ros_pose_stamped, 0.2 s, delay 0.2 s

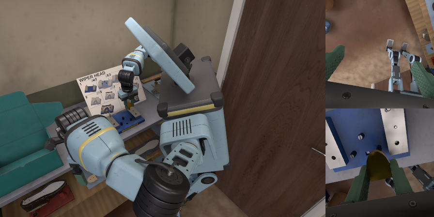R 357 -211 1008, -1 -1 -100, -76 -65 1, 33. L 384 340 1185, 0 0 -100, 0 -100 0, 110. Base. Camera 133 712 1770, 1 -77 -64, -100 -4 3
right_pose: {position: {x: 0.3569, y: -0.2113, z: 1.0081}, orientation: {x: 0.909, y: -0.416, z: 0.000, w: 0.007}}
right_gripper: {position: 0.0333}
left_pose: {position: {x: 0.3843, y: 0.3398, z: 1.1850}, orientation: {x: -1.000, y: 0.000, z: 0.000, w: 0.001}}
left_gripper: {position: 0.1100}
base: {forward: 0.0000, left: 0.0000, turn_left: 0.000}

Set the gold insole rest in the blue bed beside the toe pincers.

right_pose: {position: {x: 0.3707, y: -0.1739, z: 0.9445}, orientation: {x: 0.909, y: -0.416, z: 0.000, w: 0.004}}
right_gripper: {position: 0.0000}
left_pose: {position: {x: 0.3844, y: 0.3399, z: 1.1845}, orientation: {x: -1.000, y: 0.000, z: 0.000, w: 0.000}}
base: {forward: 0.0000, left: 0.0001, turn_left: 0.000}
